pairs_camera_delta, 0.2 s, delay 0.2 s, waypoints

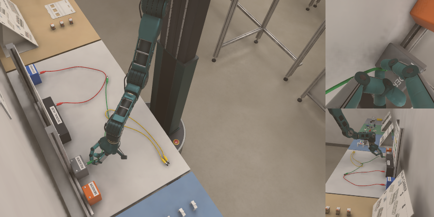R -324 245 1422, -67 67 33, -52 -10 -85, 17, tips 0 29 105, 9 5 154, -10 6 154. Base. Camera 2256, 10 -54 -84

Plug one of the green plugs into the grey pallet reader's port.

position x=+2 y=-2 z=+1 rotation rx=-0.4 ry=-0.5 rz=+0.3 grip=-14 thumb thumb_x=+0 thumb_y=+1 thumb_z=+1 index index_x=-4 index_y=-3 index_z=-3 middle middle_x=+6 middle_y=-3 middle_z=-4 | base forward=+0 left=+0 turn_left=+0.0
